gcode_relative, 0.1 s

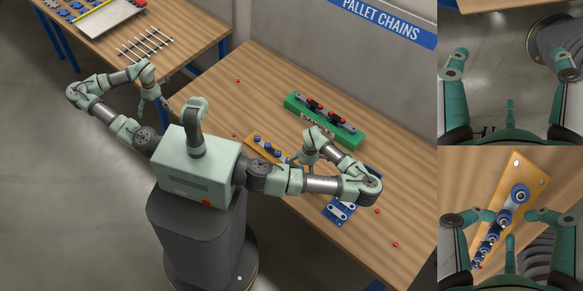R 303 -360 898, 1 0 -100, -91 41 -1, 52, tips 0 -34 135, 29 17 135, -29 17 135. L 332 361 1009, 0 0 -100, 0 -100 0, 142, tips 0 82 147, 71 -41 147, -71 -41 147. Base. Camera -574 -346 2294, 51 23 -83, 35 -94 -4

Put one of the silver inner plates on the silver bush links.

T1 G91 G1 X-8.9 Y-20.1 Z0.0 A0.0 B0.0 C0.3 S52.4
